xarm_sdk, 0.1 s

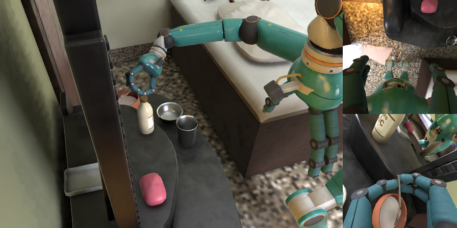R 621 -539 714, 68 59 -44, 66 -24 71, 2, tips 0 -11 130, 12 8 130, -12 7 130. L 439 -16 992, 0 0 -100, 0 -100 0, 126, tips 0 75 145, 12 -74 147, -12 -74 147. Camera 737 242 1370, -22 -68 -70, -95 31 -1
right.set_servo_cartesian([620.8, -539.5, 714.5, 121.6, -33.5, 112.1])
right.set_gripper_position(12)
right.move_thumb(0.0, -11.4, 129.5)
right.move_index(11.5, 7.5, 130.4)
right.move_middle(-11.5, 7.3, 130.4)
left.set_servo_cartesian([438.7, -16.5, 991.6, 180.0, 0.0, 0.1])
left.set_gripper_position(850)
left.move_thumb(0.0, 75.1, 145.4)
left.move_index(11.5, -74.0, 146.6)
left.move_middle(-11.5, -74.0, 146.6)

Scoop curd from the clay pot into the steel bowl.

right.set_servo_cartesian([622.9, -545.3, 688.6, 121.4, -36.0, 112.2])
right.set_gripper_position(0)
right.move_thumb(0.0, -8.0, 128.0)
right.move_index(11.5, 4.2, 128.9)
right.move_middle(-11.5, 4.3, 128.4)
left.set_servo_cartesian([438.8, -16.6, 991.5, 180.0, 0.0, 0.1])
